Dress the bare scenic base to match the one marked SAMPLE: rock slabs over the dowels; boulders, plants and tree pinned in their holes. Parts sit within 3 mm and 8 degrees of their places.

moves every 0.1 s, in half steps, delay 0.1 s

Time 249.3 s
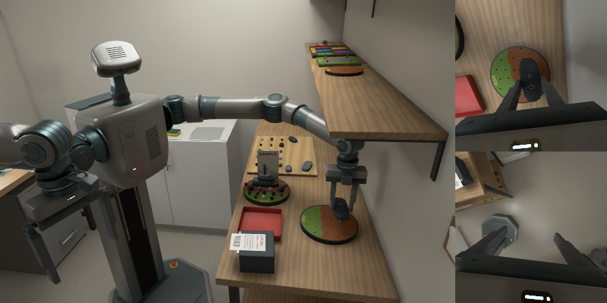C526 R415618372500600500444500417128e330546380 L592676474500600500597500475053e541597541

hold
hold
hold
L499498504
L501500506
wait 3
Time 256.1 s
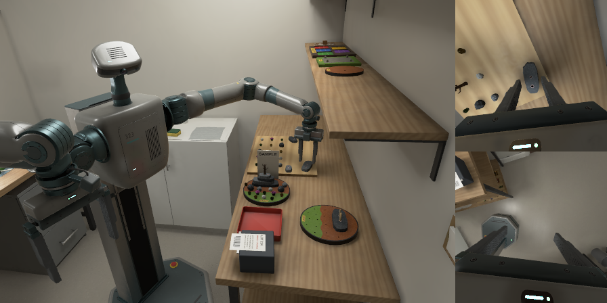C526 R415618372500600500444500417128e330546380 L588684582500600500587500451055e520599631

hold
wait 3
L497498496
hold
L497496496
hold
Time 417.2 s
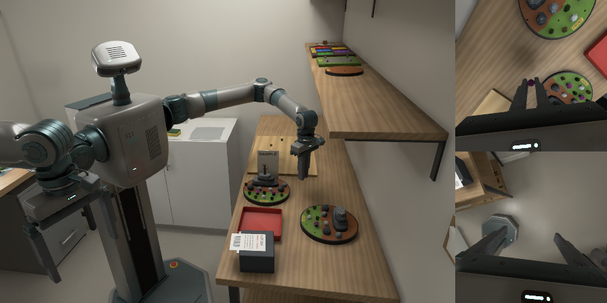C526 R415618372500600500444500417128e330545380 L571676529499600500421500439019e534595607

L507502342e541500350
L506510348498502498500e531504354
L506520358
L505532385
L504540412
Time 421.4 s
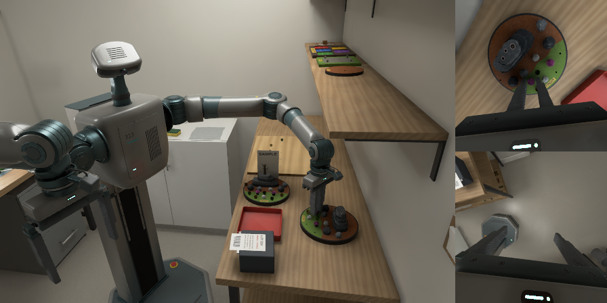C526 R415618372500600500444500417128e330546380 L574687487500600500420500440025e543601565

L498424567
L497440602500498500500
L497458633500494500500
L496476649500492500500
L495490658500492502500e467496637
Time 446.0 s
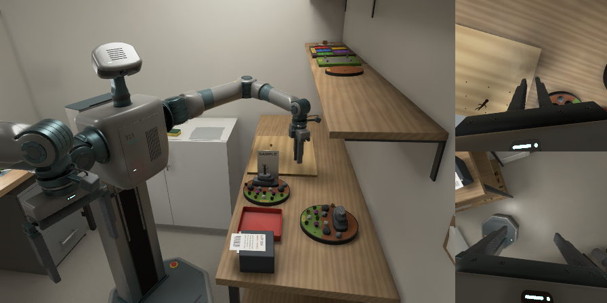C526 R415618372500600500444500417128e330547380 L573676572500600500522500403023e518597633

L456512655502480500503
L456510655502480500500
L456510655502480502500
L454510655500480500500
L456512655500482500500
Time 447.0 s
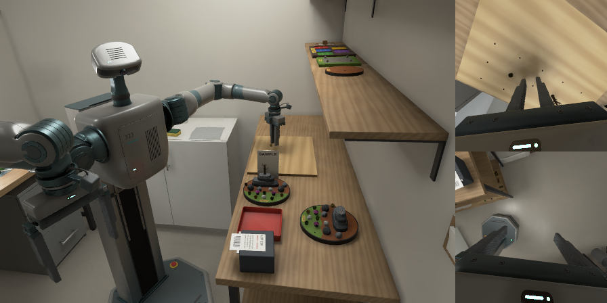C526 R415617372500600500444500417128e331546380 L555682637500600499545499411026e476606663

L478518569e469510510
L486518545
hold
L494506509
L496500503
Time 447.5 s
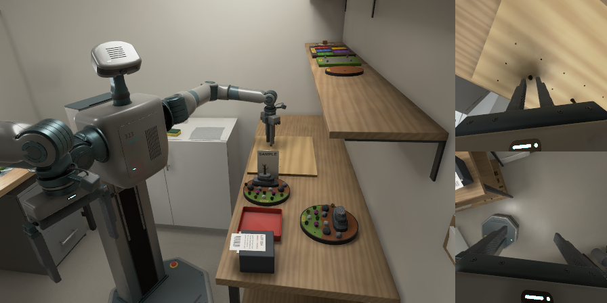C526 R415618372500600500444500417128e331546380 L551686649500600500546500411026e469608666

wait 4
L498496498
L497496496
hold
hold
hold
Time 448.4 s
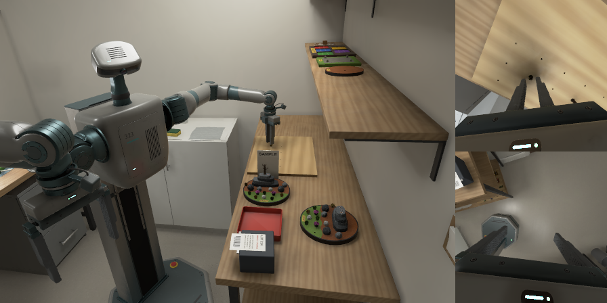C526 R415618372500600500444500417128e331546380 L551686649500600500546500411026e468608666

L500504502
L502512502500500500497
L505518503
L507518505
L505516505500500500497
L502510502
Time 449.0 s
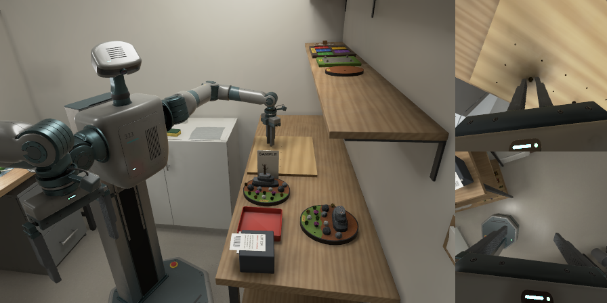C526 R415618372500600500444500417128e331546380 L552689649500600500546500411023e470608666

L500506500
L500502500500500500497
hold
L498498500500500500497
hold
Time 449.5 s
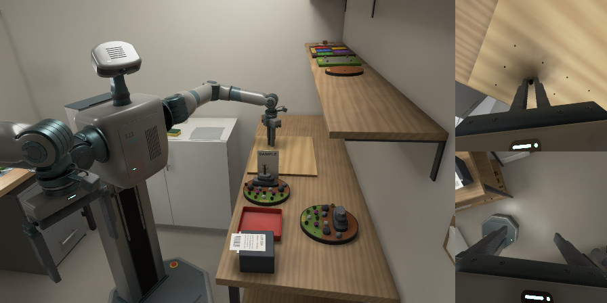C526 R415618372500600500444500417128e331546380 L553691649500600500546500411017e471608665

L498498500500500500497
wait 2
L498494498
L498490498
L498484500
L498478498
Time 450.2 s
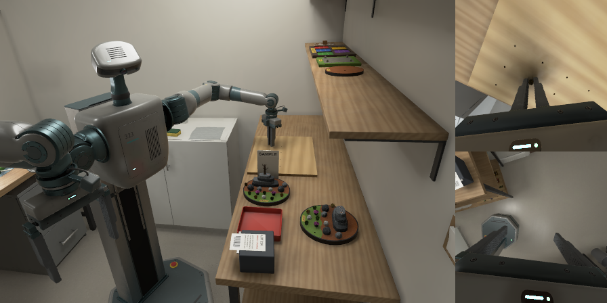C526 R415618372500600500444500417128e331546380 L553690649500600500546500411015e471608665

L501468486
L506458466
L516456432
L524458400e544494484
L529466372e564496474
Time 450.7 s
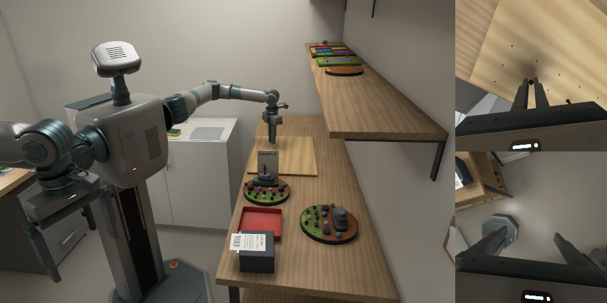C526 R415618372500600500444500417128e331546380 L554684645500600500546500411015e472607665

L532474358
L529480352
L526486348
L524488347
L524490345
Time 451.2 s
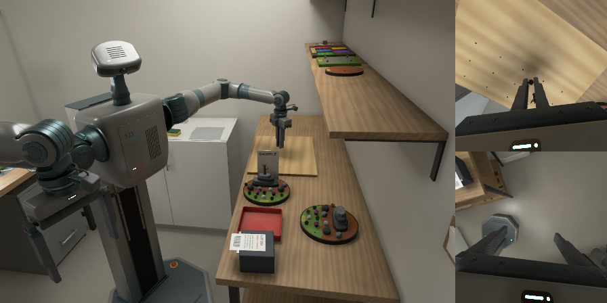C526 R415618372500600500444500417128e331546380 L561679615500600501546501411015e488604658

L522490345498502498500
L520490346
L518490346
L516490346500502500500
L513490345
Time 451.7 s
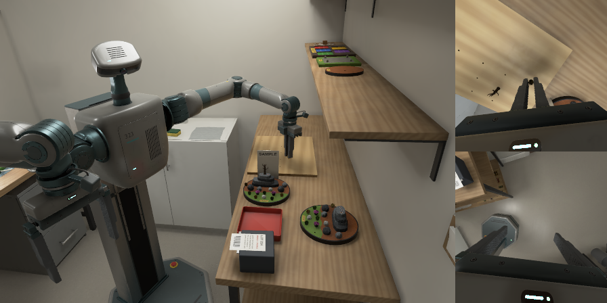C526 R415618372500600500444500417128e331546380 L566677583500600500545500411015e508599644

L512490345e588476394
L510490346498502500500
L508488346
L505488344
L503490345498502498500
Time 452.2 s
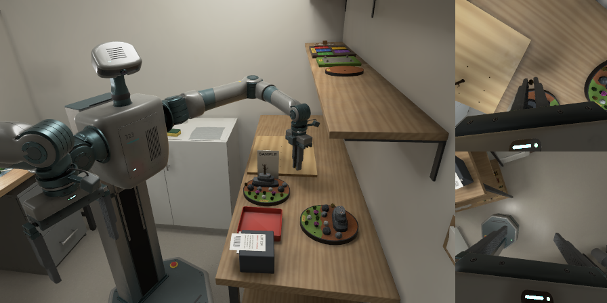C526 R415618372500600500444500417128e330546380 L569675550499600501544501410015e526595622

L501490345
L499490345e550486368
L495490344500502500500e545486359
L493490345e538490354
L491492345e529494352
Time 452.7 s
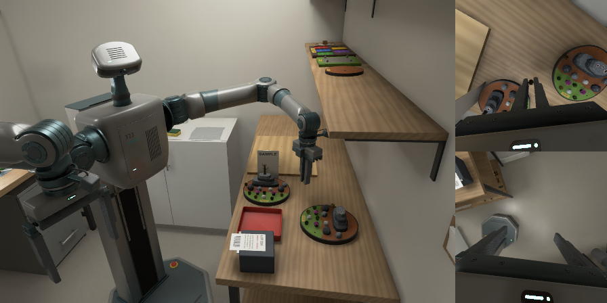C526 R415618372500600500444500417128e330546380 L570674516500600500543500410015e539592594

L491494347498502498500
L489498345
L486506348498502498500
L483520357
L484534371e491522363
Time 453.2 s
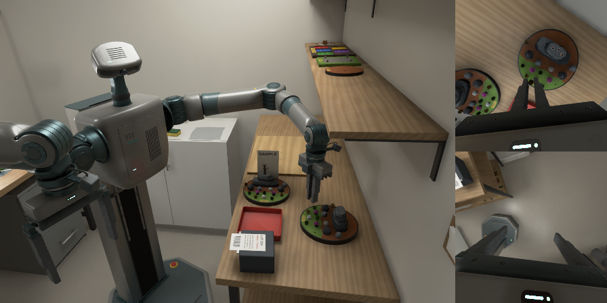C526 R415618372500600500444500417128e330546380 L568674480499600500542501409015e543593557

L487548399
L491554429
L495552460
L499540484
L499524496
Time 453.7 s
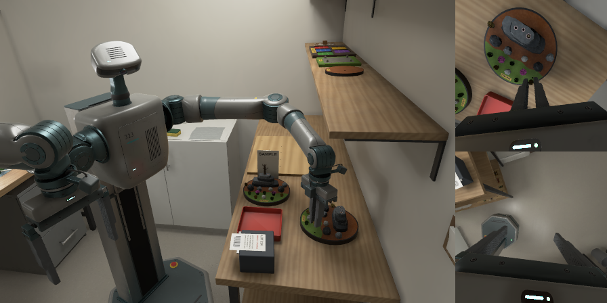C526 R415618371500600500444500417128e330546380 L566683462500600501542501409015e541598542

hold
hold
hold
hold
hold
L501498506
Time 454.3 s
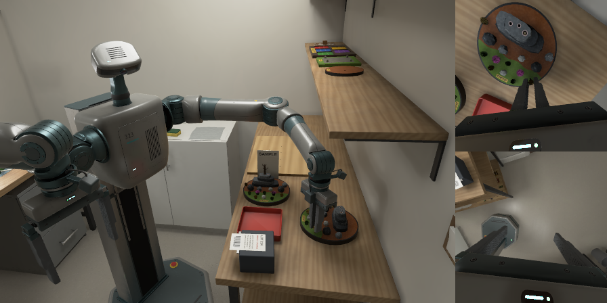C526 R415618371500600500444500417128e330546380 L566686461500600500542500409015e541600541

L501498508
hold
hold
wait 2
L498500502
L498502502
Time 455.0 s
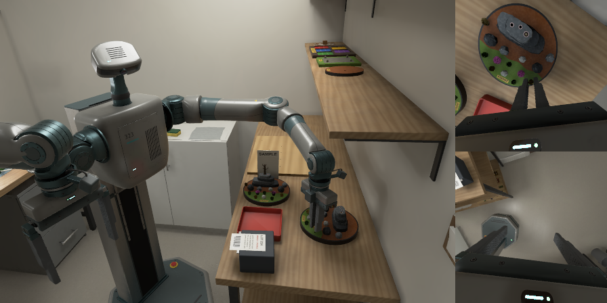C526 R415618371500600500444500417128e330546380 L566686462500600500542500409015e541600542

L498506502
L498508502
L499510504
L499510504
L501512504
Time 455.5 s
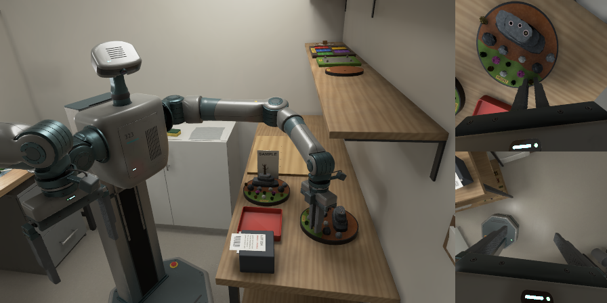C526 R415618371500600500444500417128e330546380 L566688462500600500542500409015e541601541

L500512502
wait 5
L498500502
hold
hold
L498500502500500500505
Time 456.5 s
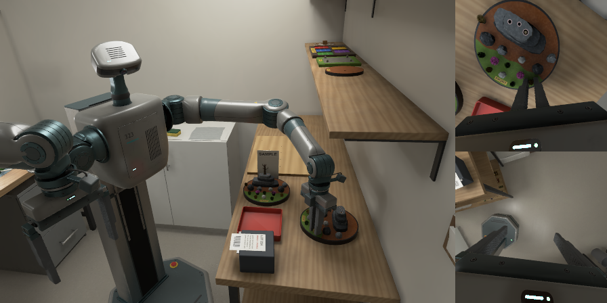C526 R415618372500600500444500417128e330546380 L566690462500600500542500409015e541602541

hold
hold
hold
L498490502
L498476502
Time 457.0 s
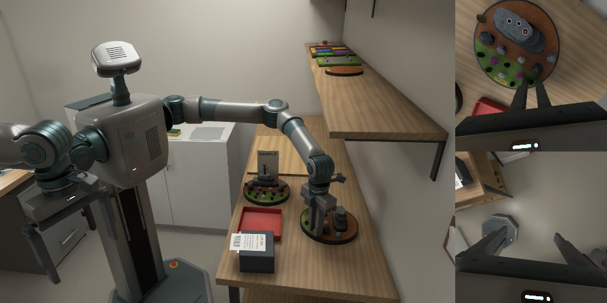C526 R415618371500600500444500417128e330546380 L566690462500600500542500409020e541602541

L501456506
L503432514
L507420537e506456533
L511418571e509452570
L516430609e509454604
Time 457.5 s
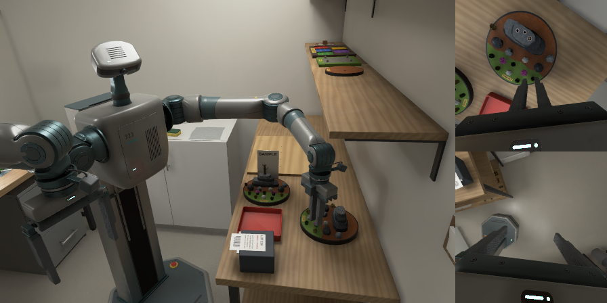C526 R415618371500600500444500417128e330546380 L567679465500600500542500409020e542597544

L522448636498502500500
L523466652498502500500
L520480659498502500500
L516488660496502499504e486500651
L510494661e476500651
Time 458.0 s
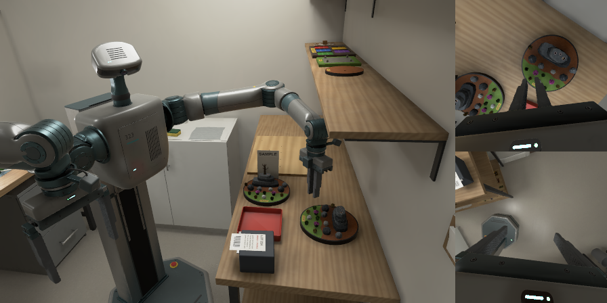C526 R415618372500600500444500417128e330546380 L571670494501600498541498409020e543591572

L506496662496502499504e467504649
L502498660496502499500e458508644
L498498661496502499505
L492498660
L485496659496502499505
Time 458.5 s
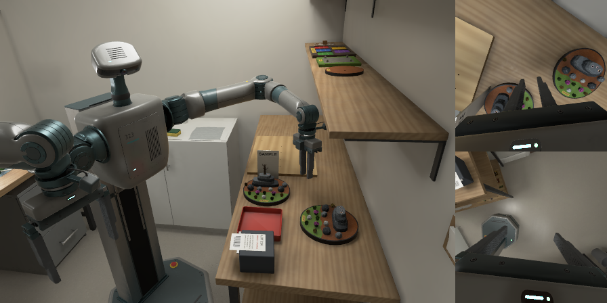C526 R415618372500600500444500417128e330546380 L572669528502600494539494408033e535592605

L479496659
L473496660496502499500
L466496657498502498500
L460496656496502499500
L454496653
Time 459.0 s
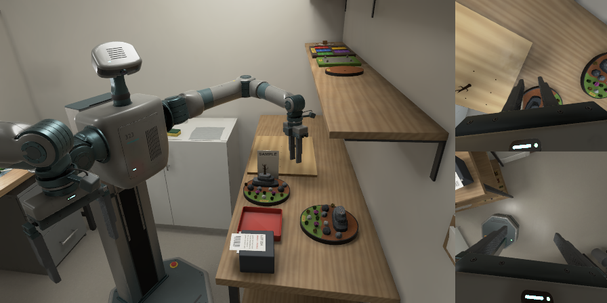C526 R415618372500600500444500417128e330546380 L568669562504600491538490408038e517597634

L445498651498502498503
L438500648498502498500
L433504643e375534581
L428508636498500500500e375538570
L429516619e384538556
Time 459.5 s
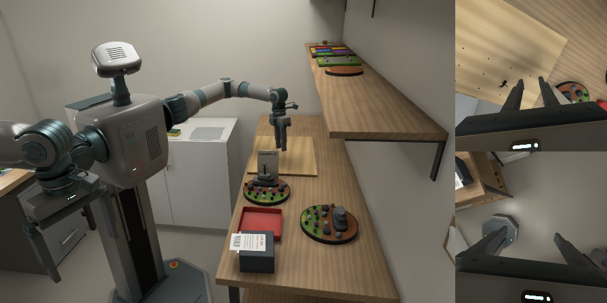C526 R415618372500600500444500417128e331546380 L556669593505599488537487408041e492603656

L437524597
L449528573
L466528545
L480524524
hold
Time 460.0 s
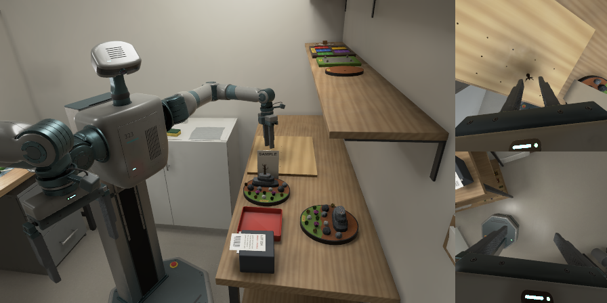C526 R415618372500600500444500417128e331546380 L545674610505599488537487408041e471609665

hold
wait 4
L498498498
hold
hold
hold
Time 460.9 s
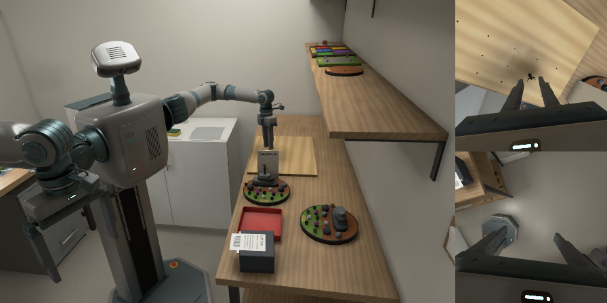C526 R415618372500600500444500417128e331546380 L544676611504599488537487408041e470609665

L498506498
L498514498
L499526496
L499534496500500498497
L501536496
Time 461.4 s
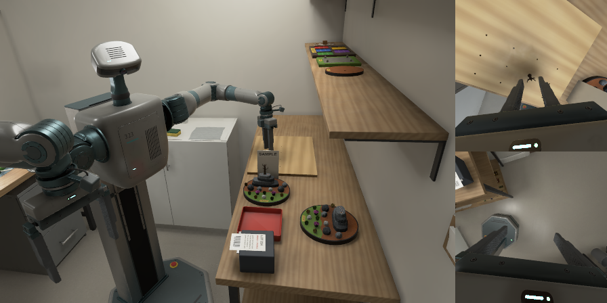C526 R415618372500600500444500417128e331546380 L544679611504599488537487408041e470608665

L499536496500500498497
L499528496e507504497
L499520496e507504497
L498510498e506504497
L498504498500500500497e502500500
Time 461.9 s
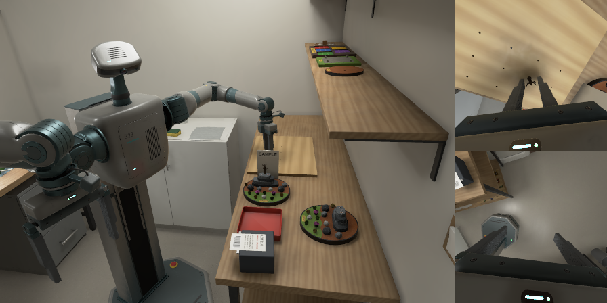C526 R415618372500600500444500417128e331546380 L545685610505599488537487408036e471608665

L498500500500500500496e500504500
L498500500500500500497e500504500
Le500502500
L498498500500500500497
hold
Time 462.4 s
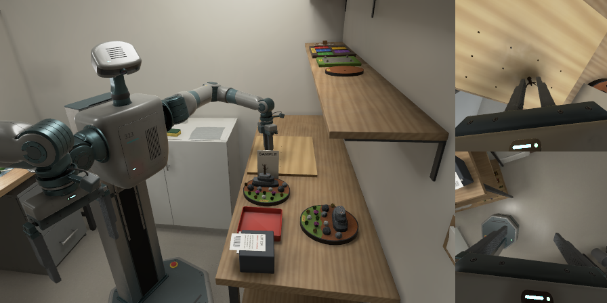C526 R415618372500600500444500417128e331546380 L545686610505599488537487408026e471609665

L498498500500500500497
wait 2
L498494500
L498490500
L498484500
L500478498
L506468487
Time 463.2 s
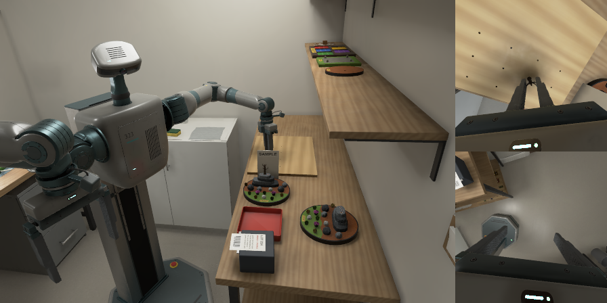C526 R415618372500600500444500417128e331546380 L545685610505599488537487408026e471609665

L514458469
L533454437
L550456407
L561462381
L566470365500502500500
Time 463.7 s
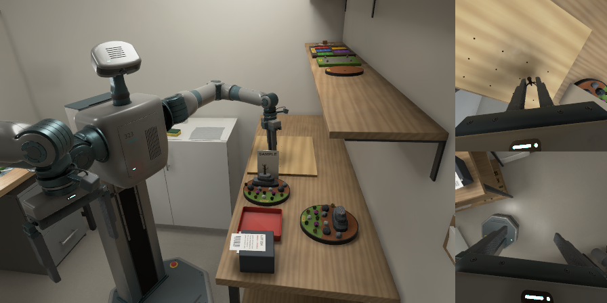C526 R415618372500600500444500417128e331546380 L550677601505599488537487408026e480606662

L565478358
L564482356
L560484354
Re500500500 L560484352498502498500e614466393
L557484351
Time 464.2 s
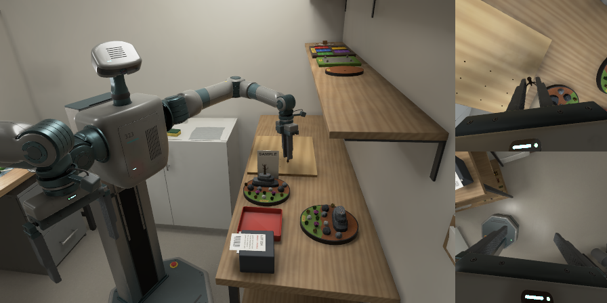C526 R415618372500600500444500417128e331546380 L564673571504599489536488408026e507599645

L555484351500502498500
L551484350500502498500
L549486350500504498500
L549486348e574478364
L547486349e567480357
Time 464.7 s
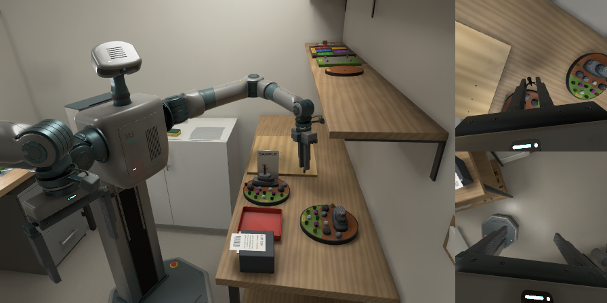C526 R415618372500600500444500417128e330546380 L576670540504599488534488407026e528593619

L544486347e558482353
L541484348498502498500e549488350
L538486346e540492346
L539486348500502498500
L535490353500502498500
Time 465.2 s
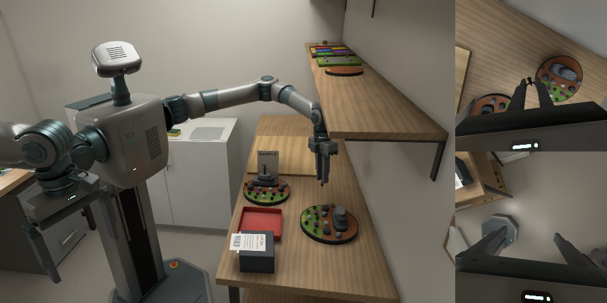C526 R415618372500600500444500417128e330546380 L586667507504599488533487406026e540589588

L531492362
L524496381
L519500407
L513508441
L508512466
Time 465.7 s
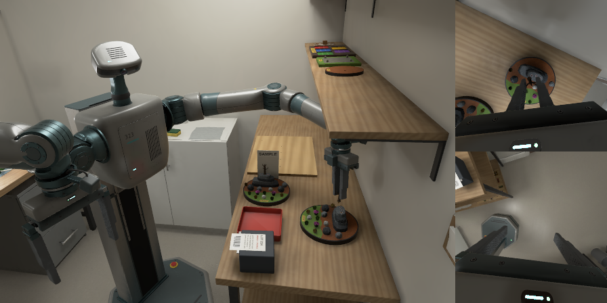C526 R415618371500600500444500417128e330546380 L593666479504599488532488406026e543591558

L504512487
hold
hold
hold
hold
hold
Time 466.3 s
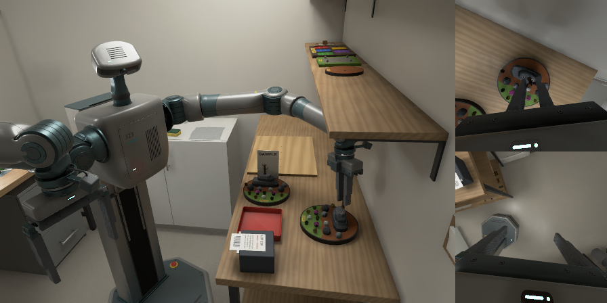C526 R415618372500600500444500417128e330546380 L594668474505599488532487406026e543593553

L499498504
hold
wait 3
L498500502
L499502504
L499506504
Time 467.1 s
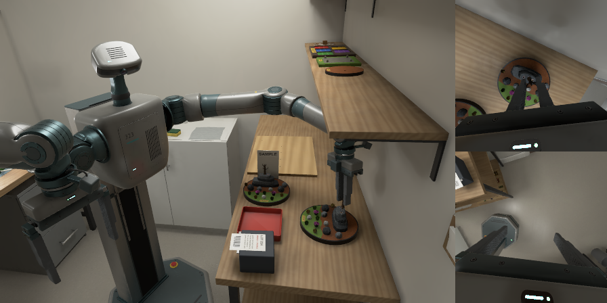C526 R415618372500600500444500417128e330546380 L594668474505599488532487406026e543593553

L498508502
L498510502
L498510502
L498510502
L498508502
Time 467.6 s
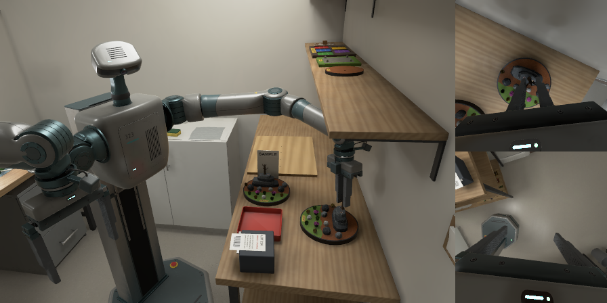C526 R415618372500600500444500417128e330546380 L594671474505599488532487406026e543594553

L498506502
Le500498488
hold
hold
hold
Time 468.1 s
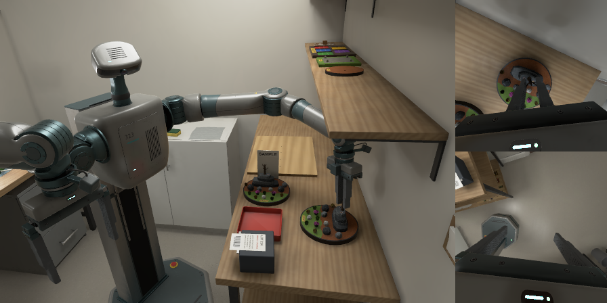C526 R415618372500600500444500417128e330546380 L594672474504599488532487406026e543594553

hold
L498498502500500500520
hold
hold
hold
L492496501
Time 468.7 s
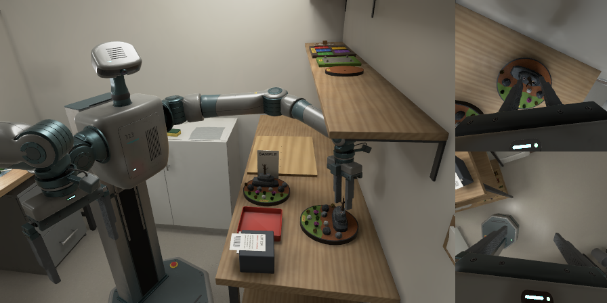C526 R415618372500600500444500417128e330546380 L594672474504599488532487406046e543594553

L481494497
L464488491500500500510
L440482485
L414478476500500500508
L391474470
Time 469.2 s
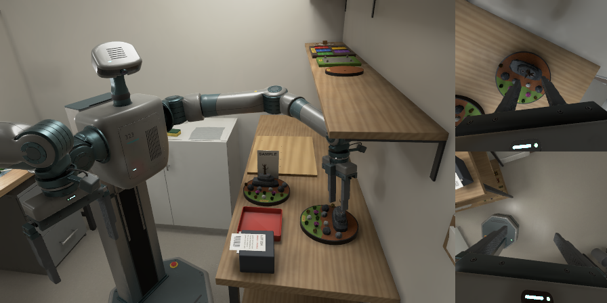C526 R415618372500600500444500417128e330546380 L587670472505599488532487406064e543592554

L377472462500500502506e496468501
L370472459
L370476459505502503500
L377478464509502504500
L391482470513500506500
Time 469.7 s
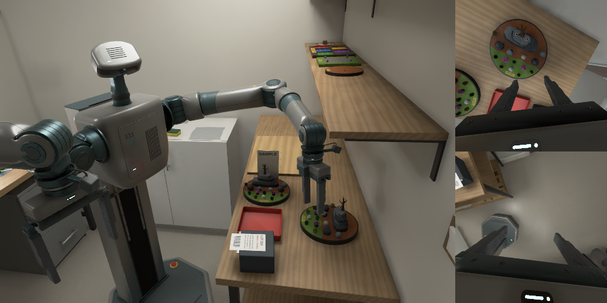C526 R415618372500600500444500417128e330546380 L561665464504599489532489406070e542586555

L408482477516500507500
L430486483513500506500
L451490489511500506500
L469494496e492490471
Le495492485
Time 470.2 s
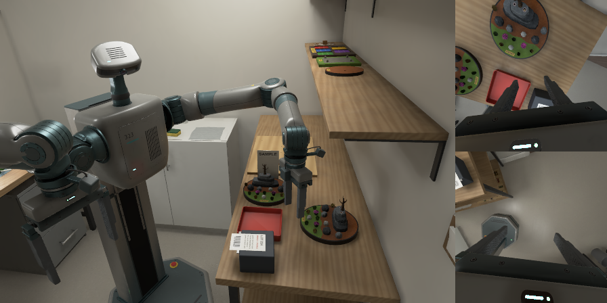C526 R415618371500600500444500417128e330546380 L545662459501600499532499405070e540582545

hold
hold
L498498502
hold
hold
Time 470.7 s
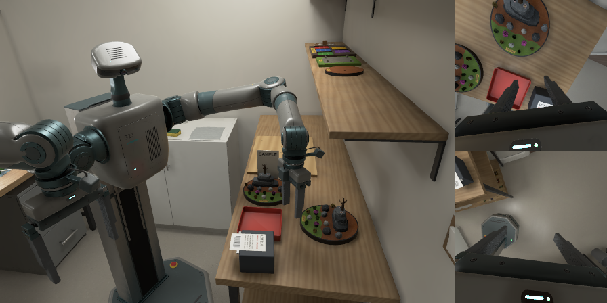C526 R415618372500600500444500417128e330546380 L544662459500600500532500405070e540581543

hold
hold
hold
hold
